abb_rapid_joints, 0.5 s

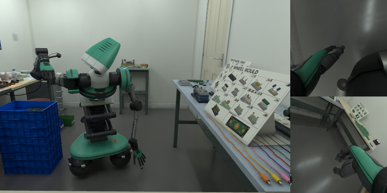R joints 112 134 -33 135 134 -81 1, 335 -344 912, 1 0 -100, 97 26 1, 24, tips 15 27 125, 23 66 126, 6 67 125, -10 40 66, -21 39 59. L joints 21 28 -53 53 3 -45 71, 179 314 93, -64 8 -76, -71 -44 55, 37, tips 68 -88 87, 33 -135 106, 6 -144 112, -21 -135 106, -47 -114 93. Torso joints 12. Base. Camera 1716 -291 1164, -88 40 -26, 41 91 2
T_ROB_R: MoveAbsJ [112.2,133.9,-32.8,135.1,134.1,-81.4,1.1], vmax, fine, tool0;
T_ROB_R: g_MoveTo 24.0;
T_ROB_R: Set_thumb [15.1,27.2,124.6];
T_ROB_R: Set_index [23.4,65.7,125.6];
T_ROB_R: Set_middle [6.0,66.7,125.0];
T_ROB_R: Set_ring [-9.9,40.2,65.9];
T_ROB_R: Set_little [-20.9,39.1,59.4];
T_ROB_L: MoveAbsJ [20.8,27.8,-52.5,53.4,3.2,-44.5,70.6], vmax, fine, tool0;
T_ROB_L: g_MoveTo 36.9;
T_ROB_L: Set_thumb [68.3,-87.5,86.7];
T_ROB_L: Set_index [32.5,-134.6,105.9];
T_ROB_L: Set_middle [5.6,-144.2,111.8];
T_ROB_L: Set_ring [-21.3,-135.2,106.4];
T_ROB_L: Set_little [-47.0,-114.4,92.7];
Set_torso [11.6];
Set_base [0.0,0.0,0.0];

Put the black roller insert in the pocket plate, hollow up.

T_ROB_R: g_MoveTo 23.9;
T_ROB_R: Set_thumb [15.2,26.8,124.6];
T_ROB_R: Set_index [23.4,65.9,125.6];
T_ROB_R: Set_middle [5.9,65.9,125.1];
T_ROB_R: Set_ring [-9.9,40.2,65.6];
T_ROB_R: Set_little [-20.9,38.7,59.3];
T_ROB_L: g_MoveTo 55.6;
T_ROB_L: Set_thumb [99.2,-63.3,76.1];
T_ROB_L: Set_index [33.2,-134.1,105.9];
T_ROB_L: Set_middle [5.6,-144.1,111.9];
T_ROB_L: Set_ring [-17.4,-144.6,97.2];
T_ROB_L: Set_little [-40.3,-124.0,84.8];
